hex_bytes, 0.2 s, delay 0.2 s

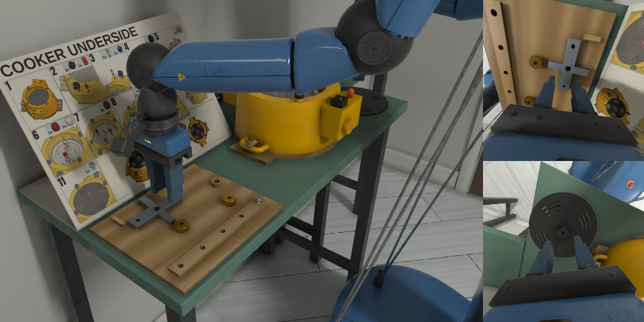R 298 446 1117, 0 100 0, -12 0 -99, 42. L -133 477 653, 1 100 0, -77 0 64, 34. Base. Camera 520, 0 54 84, 100 0 0

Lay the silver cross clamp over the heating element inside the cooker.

8008008008008008008E780681682771A7F381EA39800800800
